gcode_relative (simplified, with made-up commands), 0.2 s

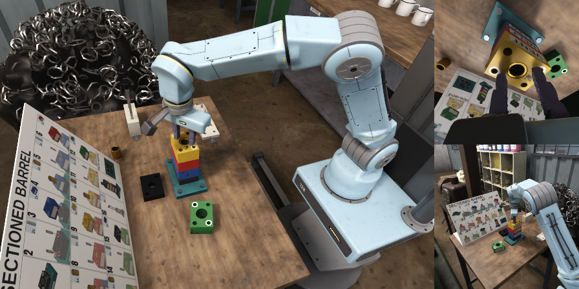R 582 -142 166, 0 -1 -100, -70 72 -1, 33. Base. Camera 702 363 667, -29 -64 -72, -93 35 7

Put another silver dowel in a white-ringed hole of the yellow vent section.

G91 G1 X-9.0 Y-20.3 Z9.7
